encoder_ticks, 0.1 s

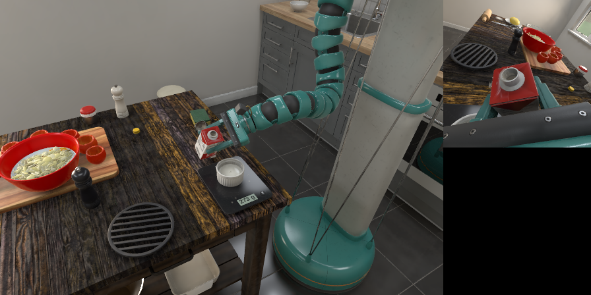R joints -23 3 -14 27 -64 -17 -1, 686 -33 148, 91 -22 -35, -1 -85 52, 54. Torso joints 830. Camera 978 631 702, -36 -69 -62, -89 46 0
1783,2080,1891,2355,1318,1850,2037,54,830

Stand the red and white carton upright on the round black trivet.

1864,2093,1873,2350,1440,1859,1987,52,830
